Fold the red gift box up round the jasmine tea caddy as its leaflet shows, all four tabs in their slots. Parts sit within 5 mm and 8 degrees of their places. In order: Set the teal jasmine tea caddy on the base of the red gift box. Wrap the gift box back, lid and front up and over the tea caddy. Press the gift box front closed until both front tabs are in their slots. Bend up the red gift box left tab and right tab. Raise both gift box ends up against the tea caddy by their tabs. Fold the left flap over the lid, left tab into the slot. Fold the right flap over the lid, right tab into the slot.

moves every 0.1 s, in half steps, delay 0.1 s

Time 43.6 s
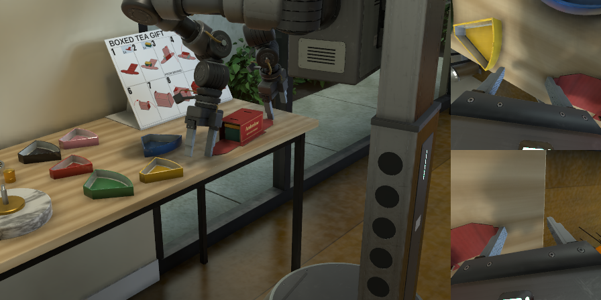C522 R545649700519594528552466578084e532543725 L483649607481594472553534578085e456545606

R494500495 L503500508
R496496493 L503496505
R496492493 L503492505
R496484493 L503484505
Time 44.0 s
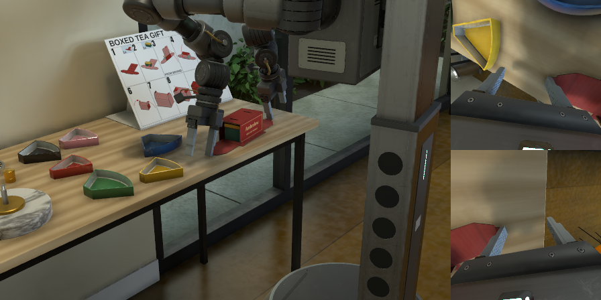C522 R544649700519594529552465578083e532543724 L483649608481594471552534578084e456545607

R496476493 L504476507
R493468490 L506468508
R492464488 L508464512
R490462485 L510462515502500499500
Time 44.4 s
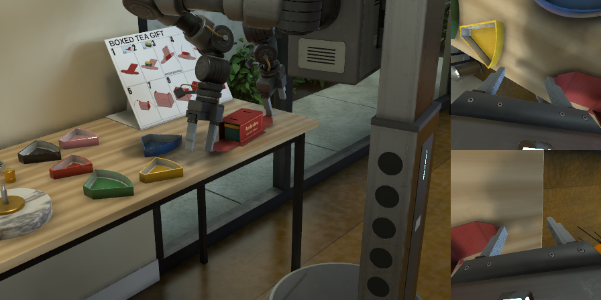C522 R544645699519594529552465578083e532540723 L484645609481594471552535578084e457541607

R488462482 L511460517
R488466482 L512464518
R489472483 L511472517
R492484488 L508486512
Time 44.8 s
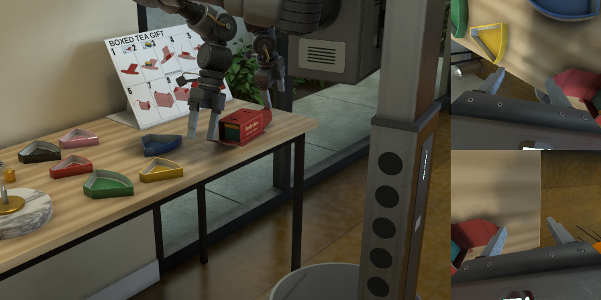C522 R542638697519594529552465578083e531533722 L485638611481594471552535578084e458535609

L503496505
R502512503502500499500 L498510497498500501500
R508522512505500497500e492518488 L492524488495500503500e506516513
R511532517510500493500 L490532485490500507500e517518532
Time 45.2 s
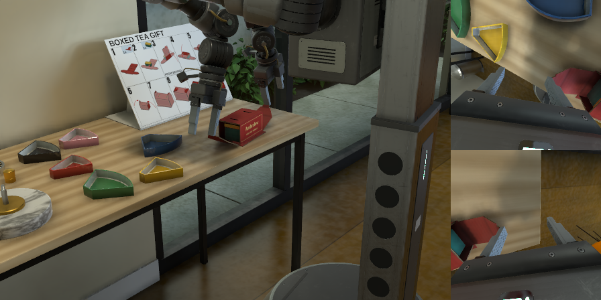C522 R542637696520593530552464578083e531533720 L485637611480593470552536577084e459534610

R510534515513500491500 L490534485487500509500e527518547
R510534515513500491500 L491534487487500509500e521522541
R511532512510500493500 L491532487490500507500e517530529
R504522507 L494522492
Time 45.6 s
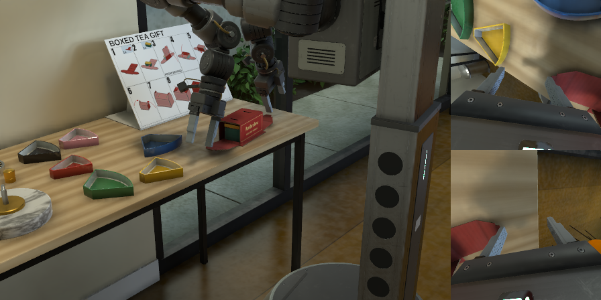C522 R544643699524590537550456575084e528538716 L484643609476590463550544575085e462537617

R499510498502500499500 L500510500
R496502493 L504502507
R497502492 L507500507
R498506494 L506504505
